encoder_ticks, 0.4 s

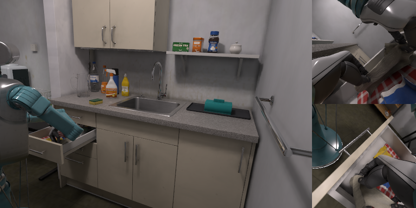R joints 53 16 -66 99 48 -89 -23, 410 -38 64, 1 -42 -91, -2 91 -42, 0, tips 16 41 123, 23 53 126, 5 51 123. L joints 51 4 -33 52 88 -66 -86, 552 -34 76, 1 -48 -88, -1 88 -48, 2, tips 13 -34 125, 18 -49 125, 4 -51 125. Torso joints 196. Base. Camera -475 -1131 706, 90 37 -25, 39 -92 5
2651,2232,1297,3175,2589,1031,1786,0,16,41,123,23,53,126,5,51,123,2628,2095,1672,2643,3053,1301,1074,2,13,-34,125,18,-49,125,4,-51,125,196,0,0,2048

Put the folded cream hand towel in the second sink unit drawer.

2654,2203,1289,3152,2579,1034,1793,0,18,57,116,20,40,120,5,47,122,2621,2114,1680,2654,3060,1288,1067,0,17,-59,116,19,-35,119,5,-46,122,196,0,0,2048
